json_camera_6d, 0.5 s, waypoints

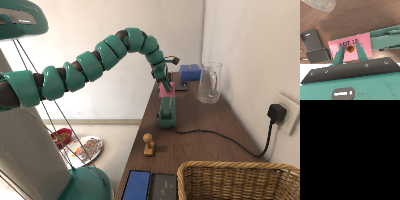R 92 -66 714, 40 71 58, -12 67 -74, 36. Camera 402, -10 -89 -44
{"arm": {"position": [0.092, -0.066, 0.714], "rotation": [0.907, -0.228, -0.355, -0.121, 0.666, -0.736], "gripper": 0.036}}

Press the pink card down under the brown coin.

{"arm": {"position": [0.092, -0.067, 0.712], "rotation": [0.907, -0.223, -0.356, -0.118, 0.678, -0.726], "gripper": 0.036}}
